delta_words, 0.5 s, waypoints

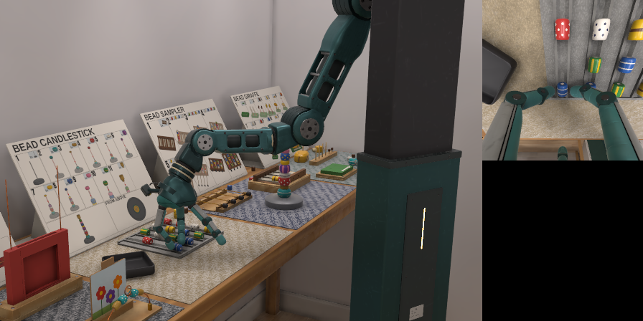R -140 529 1418, 6 100 -3, 85 -3 52, 91, tips 0 -24 152, 20 12 153, -100 58 134. Base. Camera 560, 0 23 97, 100 -1 0

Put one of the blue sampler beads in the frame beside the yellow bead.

R down 8 tipaway 0 close 1t500503500i498499500m500500500 B500500500
